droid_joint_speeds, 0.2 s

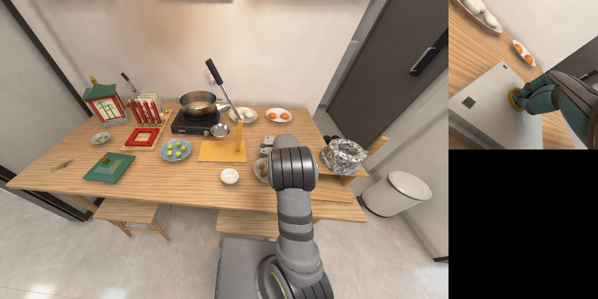R joints -24 33 -33 102 2 0 20, 617 -60 42, 24 -8 -97, 92 -31 25, 0, tips 14 44 101, 22 41 105, 4 41 105. Torso joints 389. Base. Head 6 46. Camera 21 166 613, 69 7 -72, 10 -100 0

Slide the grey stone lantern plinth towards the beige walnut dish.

[0.00, 0.00, 0.00, 0.00, 0.00, 0.00, 0.00, 0.99, 0.000, 0.000, 0.000, 0.000, 0.000, 0.000, 0.000, 0.000, 0.000, 0.000, 0.000, 0.000, 0.00, 0.00, 0.00]
